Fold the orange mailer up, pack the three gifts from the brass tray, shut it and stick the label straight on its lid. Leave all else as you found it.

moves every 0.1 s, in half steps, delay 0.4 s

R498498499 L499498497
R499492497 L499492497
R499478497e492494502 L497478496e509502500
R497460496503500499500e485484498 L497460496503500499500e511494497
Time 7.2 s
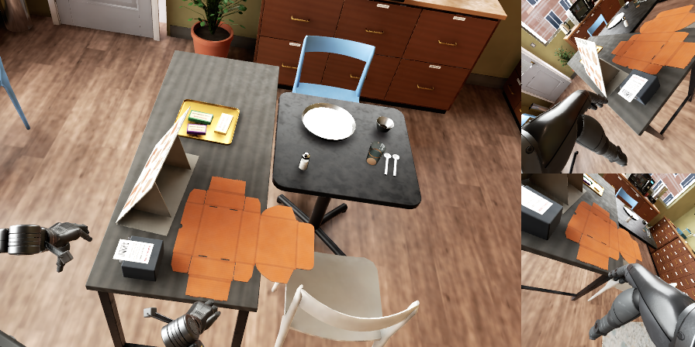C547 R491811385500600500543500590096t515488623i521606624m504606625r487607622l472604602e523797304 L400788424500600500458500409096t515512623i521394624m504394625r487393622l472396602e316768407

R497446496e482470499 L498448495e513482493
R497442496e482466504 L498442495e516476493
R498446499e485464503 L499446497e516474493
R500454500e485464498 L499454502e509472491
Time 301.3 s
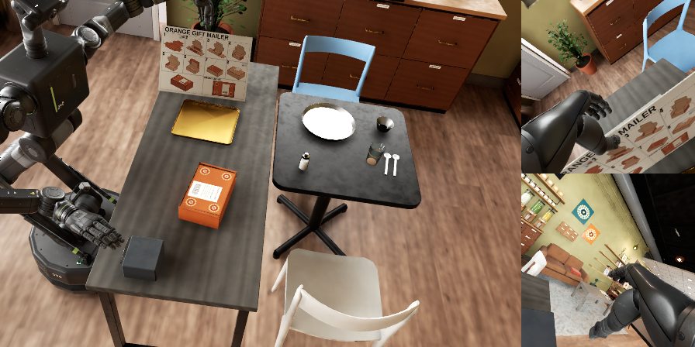C547 R424788435565564460555423466096t515488623i521606624m504606626r488607621l472604602e311747437 L474770724509595472483474405045t515483624i521423625m504423625r488422621l472421609e391743700

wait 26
L502500497l500501500
L500508491t500495500i500504500m500505500r500505500l500506500
L499520486
L499534481i500505500m500505500l500506500
L499542477t500496500i500504500m500505500r500505500l500505500
L498538478t500497500i500504500m500505500l500505500
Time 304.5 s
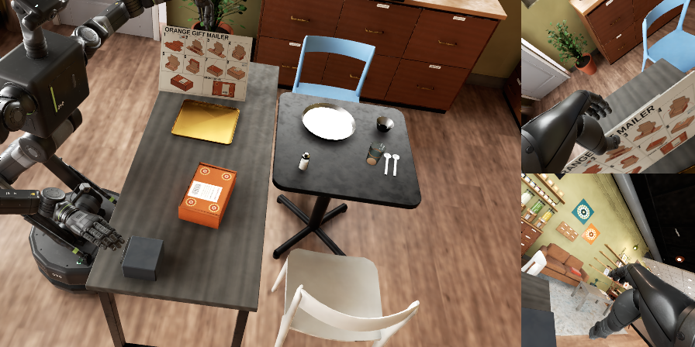C547 R424789435565564460555423466096t515488623i521606624m504606626r488607621l472604602e311747437 L474770723509595472483473405043t515482624i521424625m504424625r488423621l472422609e391743700

L500524484t500496500i500504500m500505500r500504500l500505500
L500510491t500496500i500504500m500505500r500504500l500505500
Lt500496500i500504500m500505500r500504500l500505500
L501500498t500496500i500504500m500505500r500504500l500505500
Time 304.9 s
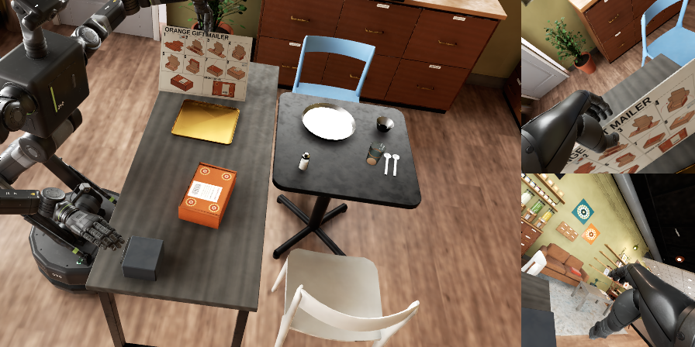C547 R424789435565564460555423466096t515488623i521606624m504606626r488607621l472604602e311747437 L474778719509596472483474405031t515477624i521430625m504431625r488430621l472430609e387740702

Lt500496500i500504500m500505500r500504500l500505500
Lt500496500i500504500m500505500r500504500l500505500
L502498497t500496500i500504500m500505500r500504500l500505500
Lt500496500i500504500m500505500r500504500l500505500
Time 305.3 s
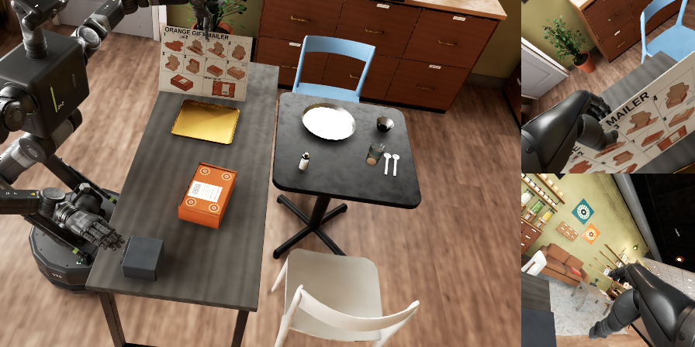C547 R424789435565564460555423466096t515488623i521606624m504606626r488607621l472604602e311747437 L474780718509595472483473405023t515473624i521434625m504436625r488434621l472435609e387739702

Lt500496500i500504500m500505500r500504500l500505500
Lt500495500i500504500m500505500r500504500l500505500
L501500498t500495500i500505500m500505500r500504500
Lt500495500i500505500r500505500
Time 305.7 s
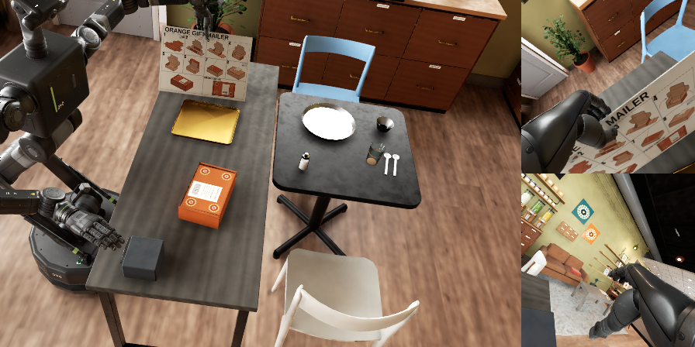C547 R424789435565564460555423466096t515488623i521606624m504606626r488607621l472604602e311747437 L474780718509595472483473405012t515468624i521439625m504443625r488439621l472442609e387739702

Lt500495500i500505500m500500499r500505500l500501500
Lt500499500i500505500r500505500
R501500498 Lt500493497i499503498m500504498r500507500l500504500
Lt501485494i499507496m500507498
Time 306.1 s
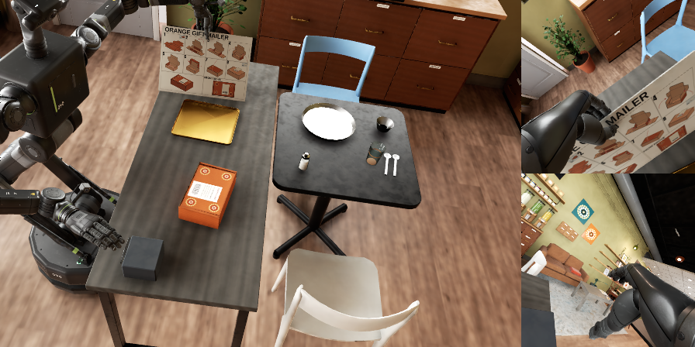C547 R424789435565564460555423466096t515488623i521606624m504606626r488607621l472604602e311747437 L474780718509595472483473405001t515463625i521444625m504448626r488444621l472447609e387739702

Lt502478491i499510495m500508498
Lr501504498
Li499510496m501506497r501504498
Lt502480492
